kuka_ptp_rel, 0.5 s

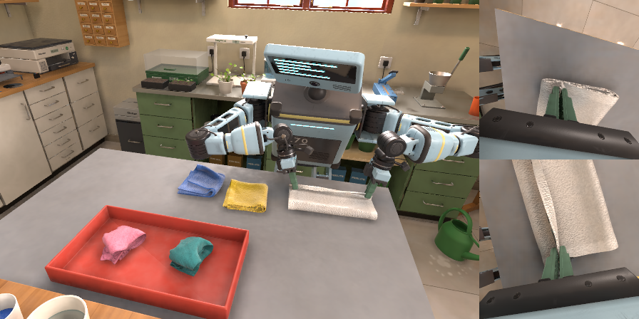R joints 113 33 -78 138 73 -84 13, 367 -37 831, 17 34 -92, 99 -3 17, 4. L joints 130 66 -91 142 -87 83 -14, 359 227 834, 5 -13 -99, 100 0 5, 4. Torso joints 286. Base. Camera 1313 -57 1476, -85 -18 -50, -22 98 2

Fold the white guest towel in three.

R: PTP_REL {A1 0.15, A2 -0.13, A3 0.29, A4 0.21, A5 0.52, A6 -0.14, A7 0.29}
R: GRIP(27.0)
L: PTP_REL {A1 0.24, A2 0.27, A3 0.32, A4 0.34, A5 0.35, A6 0.22, A7 0.08}
L: GRIP(24.9)
